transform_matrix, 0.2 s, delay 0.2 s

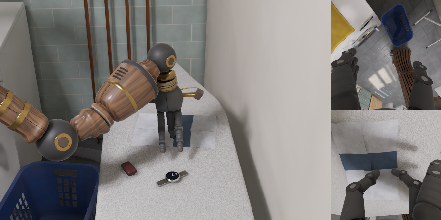R 601 -470 918, 11 -9 -99, -79 -62 -3, 25, tips 0 -22 145, 23 100 132, 0 21 147, -23 102 129. L 435 370 1169, 0 0 -100, 0 -100 0, 126, tips 0 76 145, 23 -74 147, 0 -74 147, -23 -74 147. Camera -299 -1264 1755, 62 57 -54, 67 -74 -1
right matrix: 0.607 -0.787 0.113 0.601 -0.782 -0.616 -0.089 -0.470 0.139 -0.034 -0.990 0.918; gripper: 0.025; thumb: 0.000 -0.022 0.145; index: 0.023 0.100 0.132; middle: 0.000 0.021 0.147; ring: -0.023 0.102 0.129
left matrix: 1.000 0.001 -0.001 0.435 0.001 -1.000 0.000 0.370 -0.001 0.000 -1.000 1.169; gripper: 0.126; thumb: 0.000 0.076 0.145; index: 0.023 -0.074 0.147; middle: 0.000 -0.074 0.147; ring: -0.023 -0.074 0.147

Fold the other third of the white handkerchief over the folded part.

right matrix: 0.599 -0.793 0.109 0.600 -0.789 -0.608 -0.090 -0.470 0.137 -0.032 -0.990 0.915; gripper: 0.026; thumb: 0.000 -0.023 0.145; index: 0.023 0.102 0.130
left matrix: 1.000 0.003 -0.001 0.434 0.003 -1.000 0.000 0.371 -0.001 0.000 -1.000 1.169
